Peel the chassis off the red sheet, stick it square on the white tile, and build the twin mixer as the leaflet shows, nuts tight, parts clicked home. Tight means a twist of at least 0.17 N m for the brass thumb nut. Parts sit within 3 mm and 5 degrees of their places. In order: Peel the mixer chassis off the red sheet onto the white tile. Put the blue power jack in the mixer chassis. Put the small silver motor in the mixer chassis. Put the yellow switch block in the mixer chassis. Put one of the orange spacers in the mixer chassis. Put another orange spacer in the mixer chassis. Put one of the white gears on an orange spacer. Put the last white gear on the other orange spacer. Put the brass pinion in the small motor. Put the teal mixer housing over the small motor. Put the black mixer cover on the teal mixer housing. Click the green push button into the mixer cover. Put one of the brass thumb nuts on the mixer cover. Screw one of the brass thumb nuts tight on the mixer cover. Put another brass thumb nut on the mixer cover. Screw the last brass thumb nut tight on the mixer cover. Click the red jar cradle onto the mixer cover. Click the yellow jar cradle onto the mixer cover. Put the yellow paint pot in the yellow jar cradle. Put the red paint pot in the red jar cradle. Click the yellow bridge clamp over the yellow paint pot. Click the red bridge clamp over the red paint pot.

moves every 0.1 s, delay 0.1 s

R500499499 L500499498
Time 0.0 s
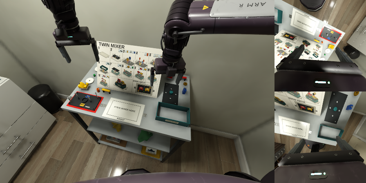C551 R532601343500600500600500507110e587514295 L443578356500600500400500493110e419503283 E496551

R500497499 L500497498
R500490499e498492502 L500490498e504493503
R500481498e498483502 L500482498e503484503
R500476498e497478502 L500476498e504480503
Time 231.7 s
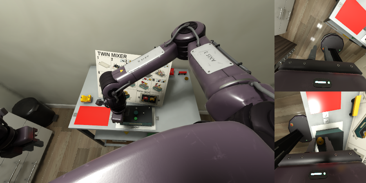C557 R480654306501600500502500600030e541555332 L402626268500600500592500540024e373541204 E476557

R501499500500446501500
R501499499500445500500
R502499499500445500500e492487499
R501499500500446500500
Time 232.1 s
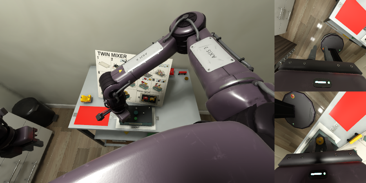C557 R480654306500600500427500568030e539549332 L402626268500600500592500540024e373541204 E476557

R501500500500446500500e491484498
R502500500500446500500
R502499499500446500500
R501499499500446500500e492484497
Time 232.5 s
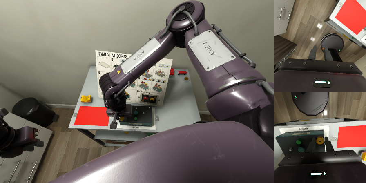C557 R480654306501600500400501493030e535543331 L402626268500600500592500540024e373541204 E476557

R501499499499446500500
R501499500500445500500e496491498
R501499500500445501500e498496499
R501499499499446500500e501500501
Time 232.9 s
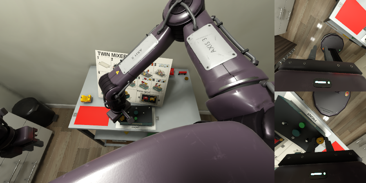C557 R480654306500600500439501421030e532537330 L402626268500600500592500540024e373541204 E476557

R502499499500446500500
R502500500500446500500e500500500
R501499500500445500500e502503501
R501499499500445500500e502502501
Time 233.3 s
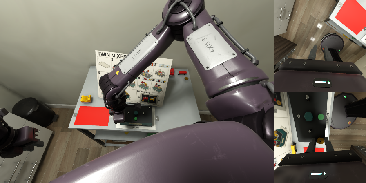C557 R480654306500600500517500401030e531536330 L402626268500600500592500540024e373541204 E476557

R501499499500446500500e499499500
R501499500499446500500e500498500
R501499500499446500500e498498499
R502499500500446500500e498498499
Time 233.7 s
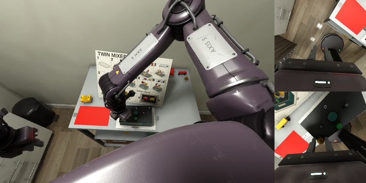C557 R480653306501600500584499446030e532536330 L402626268500600500592500540024e373541204 E476557

R502499499500458501500
R501500499500480501500
R501499499500495500500
hold
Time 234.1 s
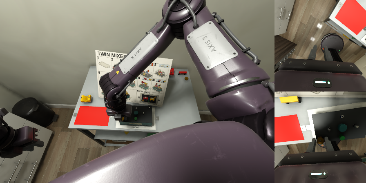C557 R480653306500600500600500492030e531535329 L402626268500600500592500540024e373541204 E476557

R501500500500500500495
hold
hold
R501499499500500500495
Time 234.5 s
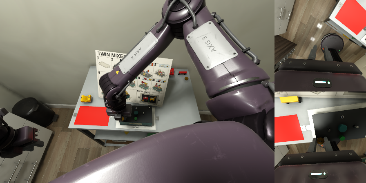C557 R480653307500600500600500492025e531535329 L402626268500600500592500540024e373541204 E476557

hold
R500499499500500500495
hold
hold
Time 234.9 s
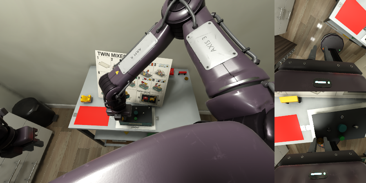C557 R480653306501600500600499492023e530535329 L402626268500600500592500540024e373541204 E476557

R500500499500505500500
R500501499500513500500
R500502499500525501500
R500502499500541501500
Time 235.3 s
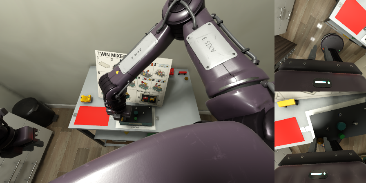C557 R480653306501600500598499478022e531536330 L402626268500600500592500540024e373541204 E476557

R500502499500551500500
R500502499500554500500
R500502499501554501500
R500502499501554501500
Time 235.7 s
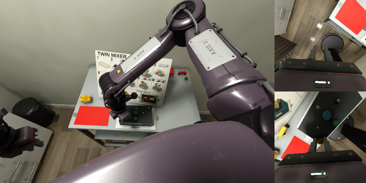C557 R480653306501600500557499418022e535542331 L402626268500600500592500540024e372541204 E476557

R499502500500555500500
R499502500500555500500
R499502500501554501500e506514501
R499502500501554501500
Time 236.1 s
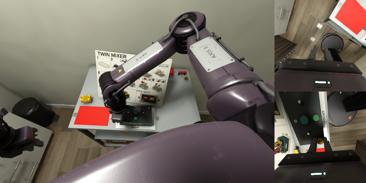C557 R480654306501600500479500402022e538549333 L402626268500600500592500540024e372541204 E476557

R499502501501554501500
R499502501501554501500
R500502501501555500500
R500502501501555500500e504510500
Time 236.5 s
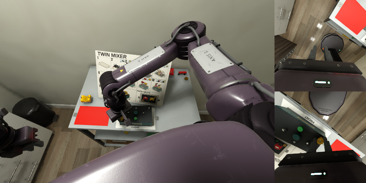C557 R480654306501600500414500448022e541555333 L402626268500600500592500540024e372541204 E476557

R500502501501555500500e499501500
R500502501501554500500e499501500
R500502501501554500500e498499500
R501502501501555500500e499500500
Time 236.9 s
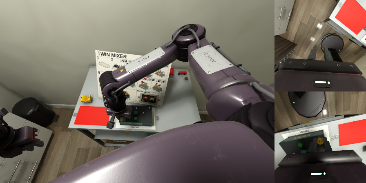C557 R480654306501600500404501527022e542557333 L402626268500600500592500540024e372541204 E476557

R501502501501554500500e500501500
R501502501500554500500e500500500
R501503501500555500500
R501503501501554500500e499501500
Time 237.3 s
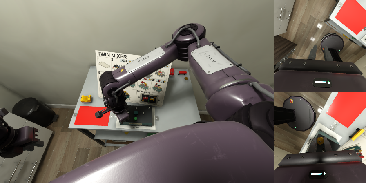C557 R479654306500600500454501589022e542557333 L402626268500600500592500540024e373541204 E476557

R501503501501554500500e498499500
R502503500501555500500e500502500
R502503500500555500500e499499500
R502503500500554500500
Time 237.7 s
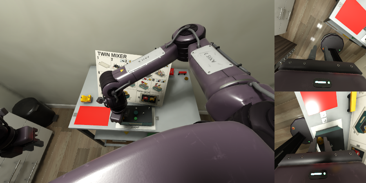C557 R479654306500600500534500594022e542557333 L402626268500600500592500540024e373541204 E476557

R501503500500542500500
R501503499500521500500
hold
hold
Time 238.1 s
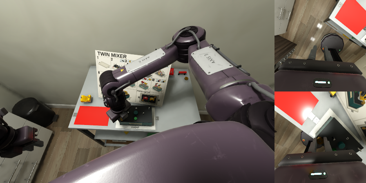C557 R479654307500600500574500567022e542559332 L402626268500600500592500540024e372541204 E476557

R501503499500500500510
R501503499500500500508
hold
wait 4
R502499500
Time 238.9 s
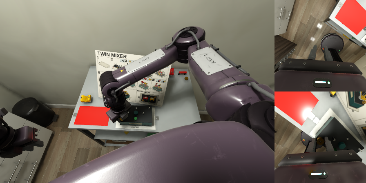C557 R479654306501600500574500567030e542559332 L402626268500600500592500540024e373541204 E476557

R502499499500496501500
R502499499500477501500
R502499500500457500500e495488501
R501499500500448500500
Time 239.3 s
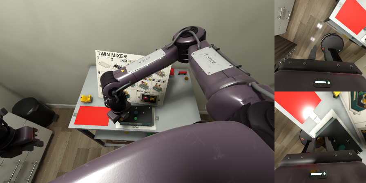C557 R480654306500600500563500578030e543558332 L402626268500600500592500540024e373541204 E476557

R501499500500446500500
R501499499500445500500e492484500
R501499499500445500500
R501499500500446500500
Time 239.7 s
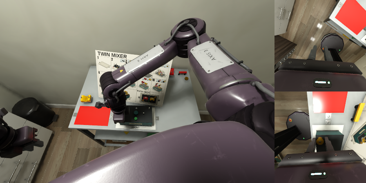C557 R480654306500600500486500599030e540552332 L402626268500600500592500540024e373541204 E476557

R502500500500446500500
R501499499500446501500e491483498
R501499499500446501500
R501499500500445500500
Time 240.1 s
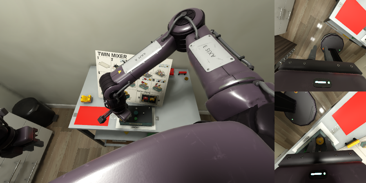C557 R479654306500600500412500548030e536544332 L402626268500600500592500540024e373541204 E476557

R502499499500445500500
R502499500500446500500e491484496
R501499499500446500500
R501499500500446500500e495495498
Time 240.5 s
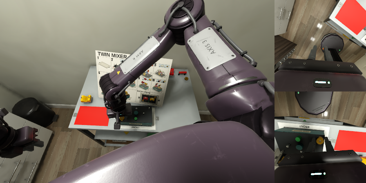C557 R480654306500600500403500477030e533539330 L402626268500600500592500540024e373541204 E476557

R501499499499446500500e499499500
R502499500499446500500e500500500
R502499500500445501500e503502501
R501499500500445501500e500501500
